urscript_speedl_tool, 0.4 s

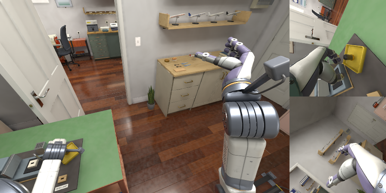R 210 114 363, -42 -17 89, 90 -20 38, 96, tips 15 -12 123, 21 106 124, 4 106 125, -13 107 122, -28 104 102. L -486 675 316, -46 88 -13, 31 2 -95, 38, tips 15 -20 124, 24 -73 125, 7 -73 125, -10 -41 63, -22 -40 57. Base. Camera 778, 0 63 77, 100 0 0

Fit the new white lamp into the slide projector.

speedl(in_tool([0.000, 0.000, 0.000, 0.00, 0.00, 0.00]), a=5) # right
rq_move(0) # right
set_thumb([0.000, 0.000, 0.000]) # right
set_index([0.000, 0.000, 0.000]) # right
set_middle([0.000, 0.000, 0.000]) # right
set_ring([0.000, 0.000, 0.000]) # right
set_little([0.000, 0.000, 0.000]) # right
speedl(in_tool([-0.068, 0.202, 0.066, -0.21, -0.17, -0.29]), a=5) # left
rq_move(154) # left
set_thumb([0.000, 0.000, 0.000]) # left
set_index([0.000, 0.000, 0.000]) # left
set_middle([0.000, 0.000, 0.000]) # left
set_ring([0.000, 0.000, 0.006]) # left
set_little([-0.001, 0.000, 0.003]) # left
set_base([0.000, 0.000, 0.000])
